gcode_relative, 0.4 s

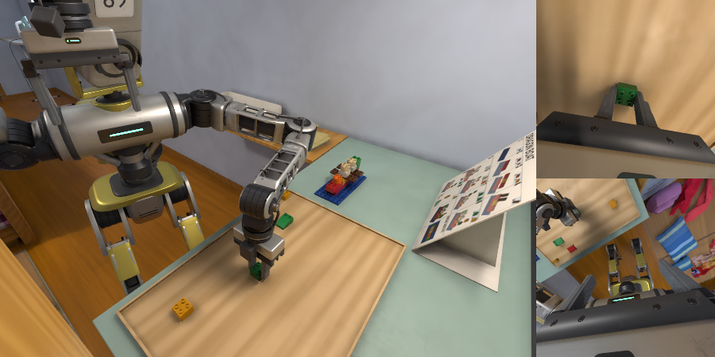R 271 -45 409, 0 0 -100, 0 -100 0, 110. L 446 165 27, 0 0 -100, 96 30 0, 30. Base. Camera 793 -50 563, -69 47 -56, 56 83 1

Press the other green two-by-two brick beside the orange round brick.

T2 G91 G1 X-12.6 Y34.1 Z41.0 A0.0 B0.0 C0.0 S0.0
